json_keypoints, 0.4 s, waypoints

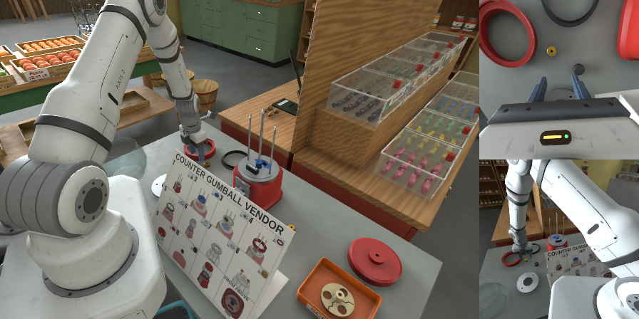R 386 433 101, 8 3 -100, 30 -95 0, 50. Base. Camera 191 -361 722, 34 70 -63, 91 -42 2
{"arm": {"points": [376.3, 429.3, 220.9, 375.3, 466.1, 101.5, 396.1, 399.5, 101.2]}, "base": [0.0, 0.0, 0.000]}

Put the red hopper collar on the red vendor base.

{"arm": {"points": [379.5, 448.1, 234.4, 357.2, 475.3, 114.5, 409.4, 429.0, 114.6]}, "base": [0.1, 0.0, 0.000]}
